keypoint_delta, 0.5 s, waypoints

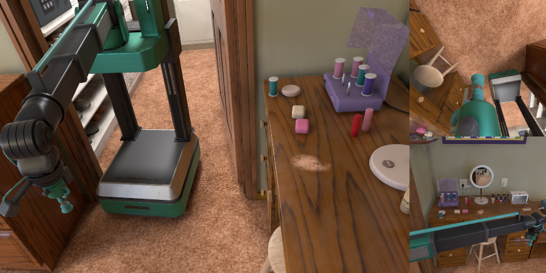R -361 498 447, 0 100 0, -99 0 17, 40. Camera 608, -7 60 80, 99 12 0

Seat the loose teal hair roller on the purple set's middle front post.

R624485632501499507499500494
